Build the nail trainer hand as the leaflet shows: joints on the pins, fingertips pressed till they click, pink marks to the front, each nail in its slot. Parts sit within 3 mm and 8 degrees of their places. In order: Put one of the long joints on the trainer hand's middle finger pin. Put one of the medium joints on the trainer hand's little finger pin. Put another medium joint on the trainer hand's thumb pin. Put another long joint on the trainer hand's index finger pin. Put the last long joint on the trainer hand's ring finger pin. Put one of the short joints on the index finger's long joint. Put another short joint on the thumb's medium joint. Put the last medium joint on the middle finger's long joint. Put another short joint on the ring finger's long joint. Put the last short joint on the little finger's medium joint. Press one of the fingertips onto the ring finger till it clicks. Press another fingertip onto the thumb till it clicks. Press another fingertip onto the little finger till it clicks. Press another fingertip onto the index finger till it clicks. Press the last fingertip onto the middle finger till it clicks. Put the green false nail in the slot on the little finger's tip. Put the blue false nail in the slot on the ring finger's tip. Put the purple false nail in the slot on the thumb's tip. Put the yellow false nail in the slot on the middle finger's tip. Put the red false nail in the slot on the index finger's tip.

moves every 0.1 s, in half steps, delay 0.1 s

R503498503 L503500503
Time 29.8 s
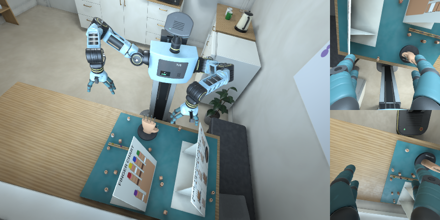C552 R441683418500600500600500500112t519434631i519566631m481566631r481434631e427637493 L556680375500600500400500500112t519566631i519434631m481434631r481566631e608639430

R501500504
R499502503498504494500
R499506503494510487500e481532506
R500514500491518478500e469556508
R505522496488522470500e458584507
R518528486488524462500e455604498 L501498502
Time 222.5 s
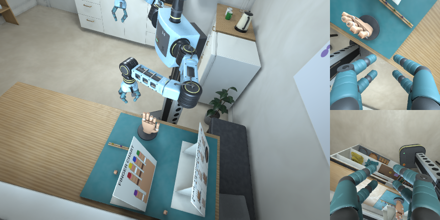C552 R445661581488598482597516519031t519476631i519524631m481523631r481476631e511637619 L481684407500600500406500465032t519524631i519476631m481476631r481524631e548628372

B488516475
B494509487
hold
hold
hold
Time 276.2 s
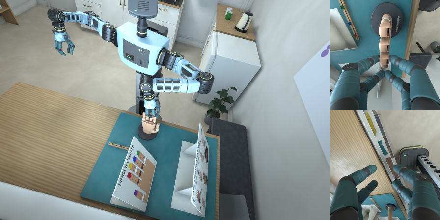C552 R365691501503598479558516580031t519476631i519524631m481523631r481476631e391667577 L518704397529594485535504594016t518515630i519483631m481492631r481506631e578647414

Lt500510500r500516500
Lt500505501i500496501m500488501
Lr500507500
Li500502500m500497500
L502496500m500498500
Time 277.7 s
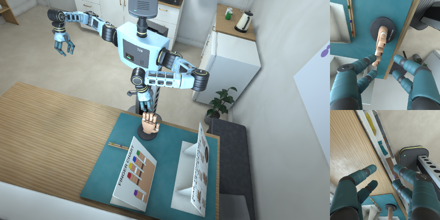C552 R364691500503598479558516580031t519476631i519524631m481523631r481476631e391668576 L506694405529596497496504600032t518524631i519476631m481476631r481524631e566639409

L413540507499396512500e441500481
L423550490497396512500e453506484
L434558475493396512500e465512487
L442562465491396509500e475518488
L453566456489394509500e483522491
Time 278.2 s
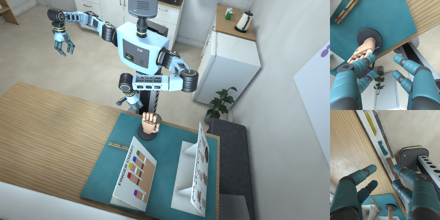C552 R364691501503598479558516580031t519476631i519524631m481523631r481476631e391668577 L487702407517597515429502570032t518524631i519476631m481476631r481524631e553639405

L460566451489394507500e487524491
L468568443489396507500e490520493
L475568438488396505500
L481568432486396503500
L489568429486396499500
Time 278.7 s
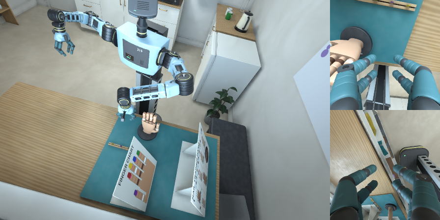C552 R364691501503598479558516580031t519476631i519524631m481523631r481476631e391668577 L478716396502599515400502501032t518524631i519476631m481476631r481524631e550643403

L496568425488396497500
L502568422488396497500
L510568417488396495500
L517568415488400493500
L522564419490410493500
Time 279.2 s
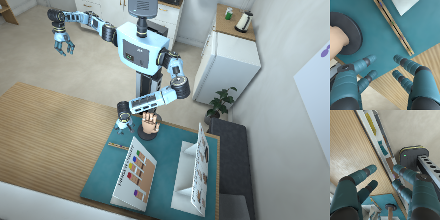C552 R364691501503598479558516580031t519476631i519524631m481523631r481476631e391668577 L476730380497600506427502432032t518524631i519476631m481476631r481524631e545648401

L524558428492422493500e468524496
L523546442494440496500
L517536457494456496500
L512520475496474498500
hold
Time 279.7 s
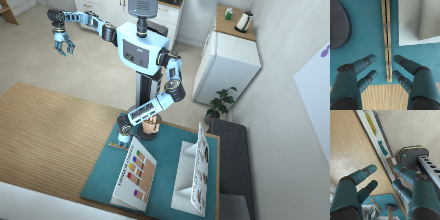C552 R364691501503598479558516580031t519476631i519524631m481523631r481476631e391668577 L479742366500600501472501404032t518524631i519476631m481476631r481524631e539653400

hold
L504500500
hold
hold
Lt500496500i500505500m500505500r500496500
hold
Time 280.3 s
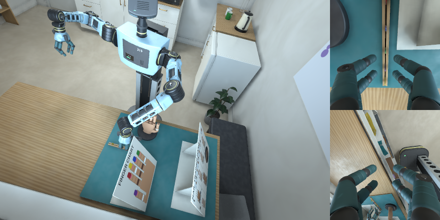C552 R364691501503598479558516580031t519476631i519524631m481523631r481476631e391668577 L480743365500600500477500403032t518524631i519476631m481476631r481524631e539654400

Lt500496500r500496500
Lt500496500i500505500m500505500r500496500
Lt500496500i500505500m500504500r500496500
Lt500500501i500501500m500501500r500499500
Lt500494498i500510497m500510497r500490497
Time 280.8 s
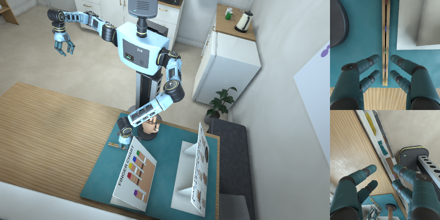C552 R364691501503598479558516580031t519476631i519524631m481523631r481476631e391668577 L480743365500600500477500403018t518518631i519483631m481483631r481518631e539654400

Lt500498500i500501500m500501500r500498500
Lt500493498i500510497m500509497r500491497
Lt500502501i500498501m500498501r500502501
L502512502t500501501i500497501m500497501
L500532502r500504502
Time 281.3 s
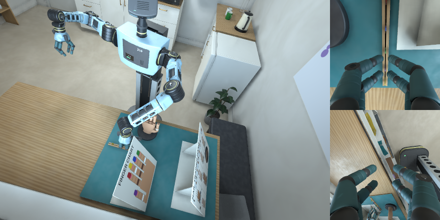C552 R364691501503598479558516580031t519476631i519524631m481523631r481476631e391668577 L480743365500600500477500403009t518514630i519489630m481488630r481512629e539654400

L500548500
L500554500
L502544500
L502526502
hold
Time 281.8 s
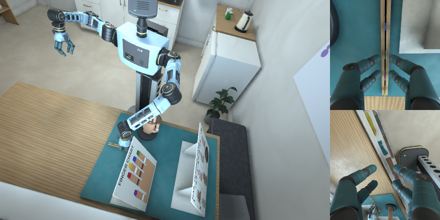C552 R364691500503598479558516580031t519476631i519524631m481523631r481476631e391668577 L480752364500600501477501403014t518515631i519485631m481485631r481516631e536659400

hold
hold
hold
Lt500495500i500504500m500504500r500495500
hold
Lt500495500i500504500m500504500r500495500
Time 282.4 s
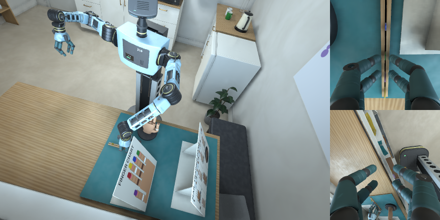C552 R364691501503598479558516580031t519476631i519524631m481523631r481476631e391668577 L480753365500600500477500403011t518513631i519486631m481486631r481514631e536660400

Lt500495500i500504500m500504500r500495500
Lt500495500i500504500m500504500r500495500
Lt500495500i500504500m500504500r500495500
L502496500t500496500i500504500m500504500r500495500
L502478500t500500499i500499500m500504500
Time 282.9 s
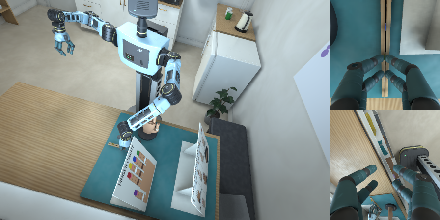C552 R364691501503598479558516580031t519476631i519524631m481523631r481476631e391668577 L480753365500600500477500403000t518507632i519490631m481491631r481507631e536660400

L502452502t500498499i500502499m500501500r500498499
L503418508498502500500t500494497i500508496m500507497r500493496
L503388518498504500500t500490496i500515494m500512494r500487493
L503368534498506500500t500489495i500517492m500515492r500484492
L504360550500508500500r500485492
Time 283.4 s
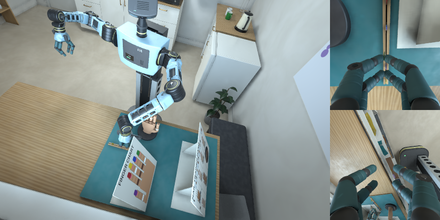C552 R364691501503598479558515580031t519476631i519524631m481523631r481476631e391668577 L480739366500600499476499403000t518505631i519491631m481493631r481505631e540653401

L505360569500508500500e547424520
L510366583502508498500e546430524
L519374590502508498500e552436528
L533384591502510498500e562448531
L555404593504510498500e576464534
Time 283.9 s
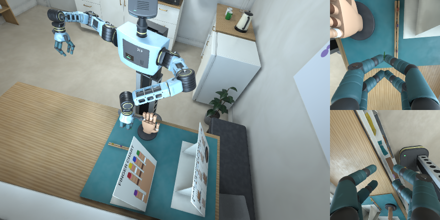C552 R364691501503598479558515580031t519476631i519524631m481523631r481476631e391668577 L481711381499600498471498404000t518505631i519492631m481493630r481504630e551638405

L575428596504508498500e591480539
L583456593504506498500
L580476584
L563492567
L544500548502502498500
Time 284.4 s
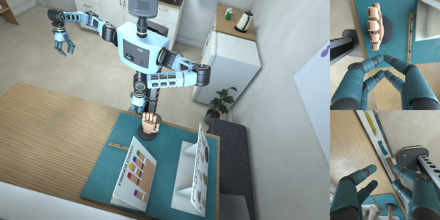C552 R365691501503598479558516580031t519476631i519524631m481523631r481476631e391668577 L496698400499600499466498406000t518505631i519492631m481493630r481504630e570634413

L526502528
hold
hold
hold
L502500502502500500500
hold
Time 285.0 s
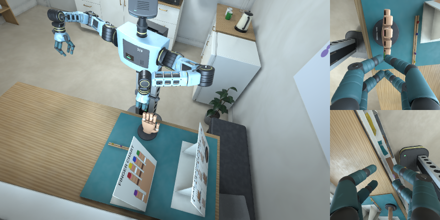C552 R364691500503598479558515580031t519476631i519524631m481523631r481476631e391668576 L500699404500600499465499406000t518505631i519492631m481493630r481504630e576636415

hold
L502504502
L502510502
L502512502500498498500
L500512502
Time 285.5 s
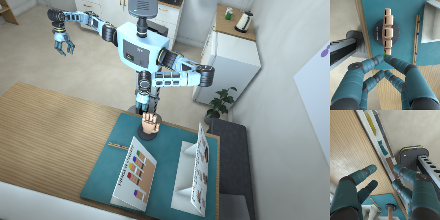C552 R364691501503598479558516580031t519476631i519524631m481523631r481476631e391668577 L500699405500600500466500406000t518505631i519492631m481493630r481504630e575637415

L500512502
L502512502
L502510500
hold
L502504498
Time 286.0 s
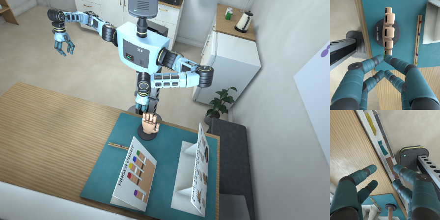C552 R364691501503598479558516580031t519476631i519524631m481523631r481476631e391668577 L500702405501600500466501406000t518505631i519492631m481493630r481504630e575637415

hold
L500500498
hold
hold
hold
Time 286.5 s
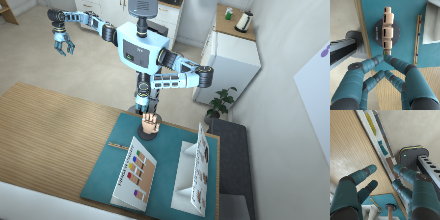C552 R364691501503598479558516580031t519476631i519524631m481523631r481476631e391668577 L499703404501600500466500406000t518505631i519492631m481493630r481504630e574637414

L502502502
hold
L502504502
L504506502
L504508502
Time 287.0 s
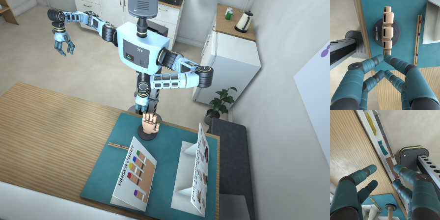C552 R364691501503598479558516580031t519476631i519524631m481523631r481476631e391668577 L499703404501600500466500406000t518505631i519492631m481493630r481504630e574637414

L502510502
L502510502
L502510502
hold
hold
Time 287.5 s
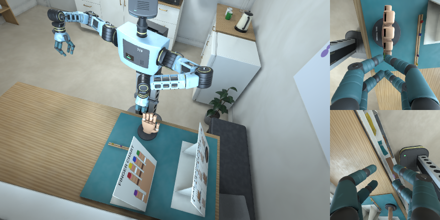C552 R364691501503598479558516580031t519476631i519524631m481523631r481476631e391668577 L499705404501600500466501406000t518505631i519492631m481493630r481504630e574638414

hold
L502500500t500493497i500513494m500511495r500489495
Lt500498499i500504498m500504498r500496498
Lt500501500i500499500m500499500r500501500
Lt500503500i500497500m500497500r500503500
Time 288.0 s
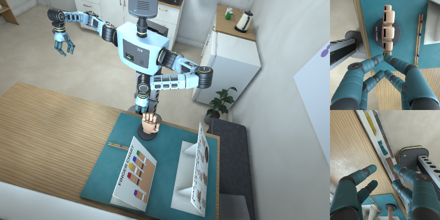C552 R364691501503598479558516580031t519476631i519524631m481523631r481476631e391668577 L499705404501600500466500406000t518506631i519491631m481493631r481505631e574638414

Lt500505500i500495500m500495500r500505500
Lt500510500i500491500m500494500r500509500
Lt500508500i500494500
Lt500505500i500498500m500496500
hold
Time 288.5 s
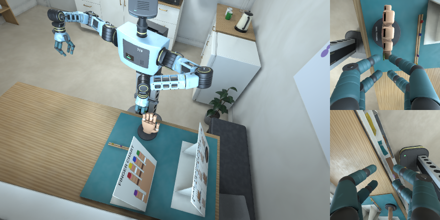C552 R364691501503598479558516580031t519476631i519524631m481523631r481476631e391668577 L499705404501600500466500406016t518515631i519483631m481486631r481513631e574638414

hold
L502496502
L502480502
L500462500
L489454485e488478501
L473460466e469474492
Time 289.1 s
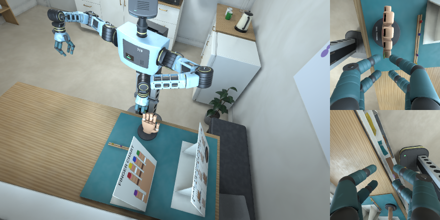C552 R364691501503598479558516580031t519476631i519524631m481523631r481476631e391668577 L499703404500600500466500406015t518516631i519484631m481485631r481515631e574637414

L448488444496498500500e439472479
L429524428490496499500e416482467
L422566420486492501500e407500461
L428598416484492503500e407518461
L448620416482490505500
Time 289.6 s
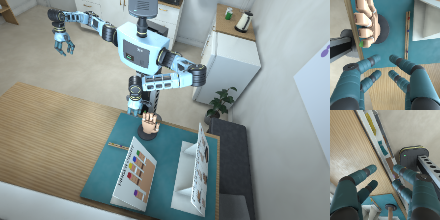C552 R364691501503598479558516580031t519476631i519524631m481523631r481476631e391668577 L489702392502600497468498405015t518516631i519484631m481485631r481515631e561633410

L475630414481492507500e454560468
L509630412481492511500e492576475
L537626411483492513500e519590481
L558610418485492511500e537574493
L566592429e534558499
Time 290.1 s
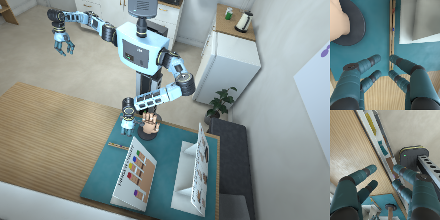C552 R364691501503598479558516580031t519476631i519524631m481523631r481476631e391668577 L483728374498599486475486404015t518516631i519485631m481485631r481515631e552645403

L556568448
L543548465
L525528482
hold
hold
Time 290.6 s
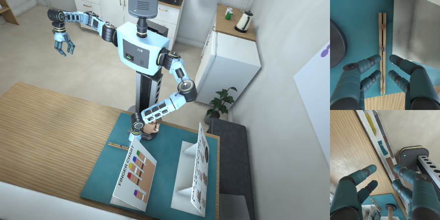C552 R365691501503598479558516580031t519476631i519524631m481523631r481476631e391668577 L493743362496598482477482404015t518516631i519485631m481485631r481515631e557654403

hold
hold
L502520502e496516498
L500542502498500502500e494534496
L500554502
